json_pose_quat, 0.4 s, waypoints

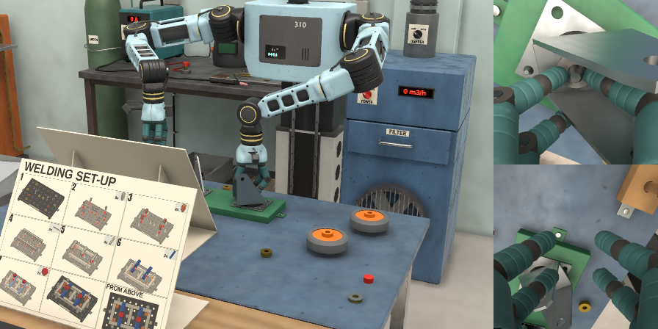R 403 -300 938, 0 0 -100, -94 -35 0, 30, tips 19 -23 131, 19 23 131, -19 23 131, -19 -23 131. L 406 5 857, 0 1 -100, 51 -86 0, 12, tips 19 14 130, 19 -14 131, -19 -4 131, -19 8 130. Base. Camera 1912 661 1495, -86 -38 -33, -41 91 1
{"right": {"position": [0.403, -0.300, 0.938], "rotation": [0.000, 0.821, -0.570, 0.000], "gripper": 0.030, "thumb": [0.019, -0.023, 0.131], "index": [0.019, 0.023, 0.131], "middle": [-0.019, 0.023, 0.131], "ring": [-0.019, -0.023, 0.131]}, "left": {"position": [0.406, 0.005, 0.857], "rotation": [0.003, -0.965, -0.264, -0.002], "gripper": 0.012, "thumb": [0.019, 0.014, 0.130], "index": [0.019, -0.014, 0.131], "middle": [-0.019, -0.004, 0.131], "ring": [-0.019, 0.008, 0.130]}, "base": [0.000, 0.000, 0.000]}

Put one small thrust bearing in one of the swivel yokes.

{"right": {"rotation": [0.001, 0.819, -0.574, 0.001], "gripper": 0.031, "index": [0.019, 0.024, 0.131]}, "left": {"position": [0.406, 0.005, 0.855], "rotation": [0.001, -0.964, -0.265, -0.001], "gripper": 0.016, "thumb": [0.019, 0.018, 0.131], "index": [0.019, -0.018, 0.131], "middle": [-0.019, -0.018, 0.131], "ring": [-0.019, 0.019, 0.131]}, "base": [0.000, 0.000, 0.001]}
